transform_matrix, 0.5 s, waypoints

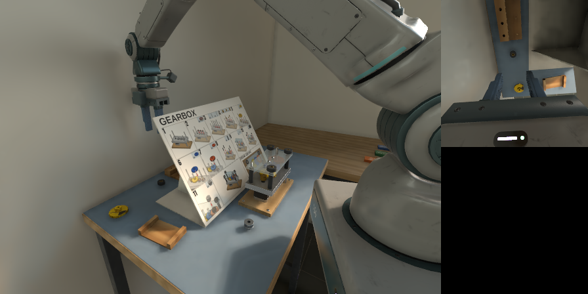R 624 -217 1054, -1 1 -100, -94 33 1, 44. Base. Camera 272 321 1231, 24 -90 -37, -97 -25 -1
matrix: -0.331 -0.943 -0.011 0.624 -0.944 0.331 0.006 -0.217 -0.002 0.012 -1.000 1.054; gripper: 0.044
base: 0.000 0.000 0.000

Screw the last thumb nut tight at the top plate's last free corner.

matrix: -0.339 -0.941 0.001 0.628 -0.941 0.339 0.006 -0.217 -0.006 0.001 -1.000 0.866
